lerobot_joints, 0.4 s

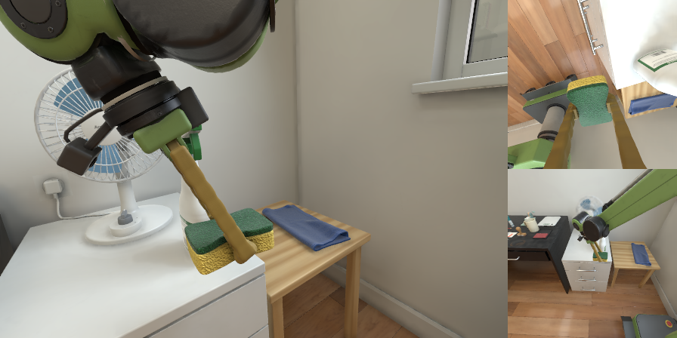R joints -51 37 132 -14 110 -34, 495 473 279, -5 -42 -91, 99 -12 0, 52. Torso joints 49. Camera 264 587 422, 81 -54 -23, -57 -82 -6
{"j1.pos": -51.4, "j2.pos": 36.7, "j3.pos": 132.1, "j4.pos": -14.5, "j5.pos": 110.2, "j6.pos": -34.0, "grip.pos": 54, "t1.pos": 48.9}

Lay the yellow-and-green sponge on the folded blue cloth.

{"j1.pos": -45.9, "j2.pos": 30.0, "j3.pos": 136.4, "j4.pos": -16.5, "j5.pos": 109.2, "j6.pos": -39.8, "grip.pos": 53, "t1.pos": 48.9}
